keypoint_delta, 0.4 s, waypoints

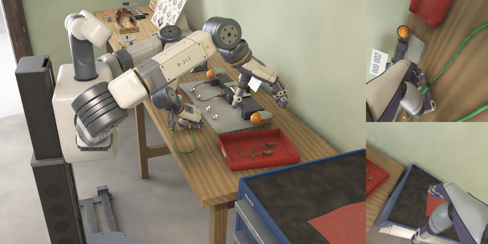R 183 483 922, 0 100 0, 99 0 17, 96, tips 15 -12 123, 21 106 124, 4 106 125, -13 107 122, -28 104 102. L 20 850 1400, -4 90 43, -100 0 -9, 11, tips 17 -28 106, 18 -66 107, 7 -43 74, -10 -40 66, -21 -39 60. Base. Camera 839, -1 50 86, 100 2 0

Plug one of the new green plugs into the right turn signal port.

R500500500 L500501500505500501493500500t500496501i500504501m500500500r500500500l500500500 B500500500
